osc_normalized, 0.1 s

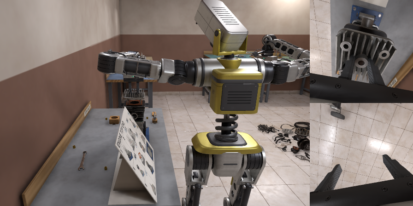R 401 -339 1141, 1 0 -100, 87 50 1, 100. L 333 433 1063, 17 1 -98, -2 100 0, 29. Base. Camera -977 339 1431, 95 -2 -32, -2 -100 0

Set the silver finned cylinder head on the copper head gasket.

[0.000, 0.000, 0.000, 0.000, 0.000, 0.000, -0.81, 0.001, 0.002, -0.053, 0.000, 0.000, 0.000, 1.00, 0.000, 0.000, 0.000]
